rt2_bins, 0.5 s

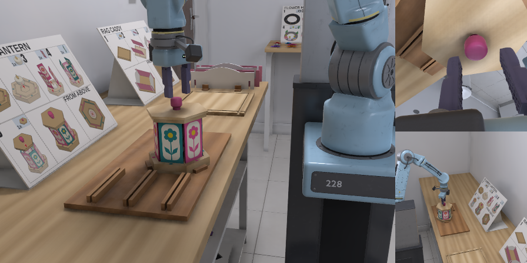R 211 -379 175, 0 0 -100, -87 49 0, 37. Camera 968 -120 356, -91 -25 -32, -25 97 -3

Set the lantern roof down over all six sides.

0 114 154 184 128 128 128 123
